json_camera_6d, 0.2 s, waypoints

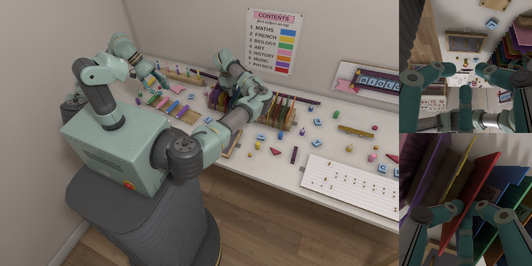R 156 -209 1305, 22 44 87, 88 30 -37, 2, tips 0 -11 147, 6 5 146, -7 5 146. L -158 -193 1121, 62 64 45, -3 -55 83, 29, tips 0 23 147, 19 -11 147, -20 -11 147. Base. Camera 996, -10 -63 -77
{"right": {"position": [0.156, -0.209, 1.305], "rotation": [0.422, -0.846, 0.326, 0.881, 0.297, -0.369], "gripper": 0.002, "thumb": [0.000, -0.011, 0.147], "index": [0.006, 0.005, 0.146], "middle": [-0.007, 0.005, 0.146]}, "left": {"position": [-0.158, -0.193, 1.121], "rotation": [-0.784, 0.531, 0.322, -0.033, -0.554, 0.832], "gripper": 0.029, "thumb": [0.000, 0.023, 0.147], "index": [0.019, -0.011, 0.147], "middle": [-0.020, -0.011, 0.147]}, "base": [0.000, 0.000, 0.000]}

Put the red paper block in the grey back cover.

{"right": {"position": [0.155, -0.213, 1.299], "rotation": [0.422, -0.846, 0.326, 0.881, 0.297, -0.369], "gripper": 0.000, "thumb": [0.000, -0.001, 0.143], "index": [-0.003, -0.002, 0.140], "middle": [0.002, -0.002, 0.140]}, "left": {"position": [-0.158, -0.193, 1.121], "rotation": [-0.784, 0.531, 0.322, -0.034, -0.554, 0.832], "gripper": 0.030, "thumb": [0.000, 0.023, 0.147], "index": [0.020, -0.011, 0.147], "middle": [-0.020, -0.012, 0.147]}, "base": [0.000, 0.000, 0.000]}
